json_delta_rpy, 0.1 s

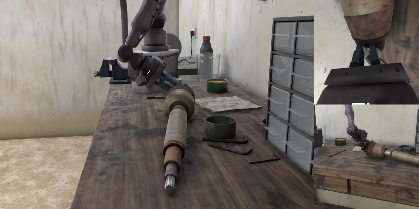R 229 -359 976, 74 33 -58, -57 -14 -81, 17. Camera 626 -1290 1169, -42 87 -25, 90 43 -2

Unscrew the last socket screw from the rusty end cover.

{"arm": {"position": {"x": -0.4, "y": 0.1, "z": -0.2}, "rotation": {"roll": -0.5, "pitch": 1.3, "yaw": 0.0}}}
